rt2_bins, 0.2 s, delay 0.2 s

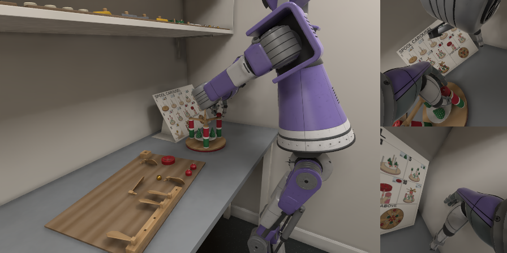R 490 -400 172, 27 -32 -91, 59 -69 42, 96, tips 15 -12 123, 21 106 124, 4 106 125, -13 107 122. L 384 -168 158, 2 -3 -100, -100 9 -3, 30, tips 15 -24 125, 23 -69 126, 6 -69 126, -10 -40 66. Base. Camera -135 899 501, 53 -78 -33, -84 -54 -4

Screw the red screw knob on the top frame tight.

0 128 128 128 128 128 128 0 128 128 128 128 128 128 128 128 128 128 128 128 128 128 128 127 128 125 199 128 123 127 128 130 127 128 130 127 128 128 128 128 128 128
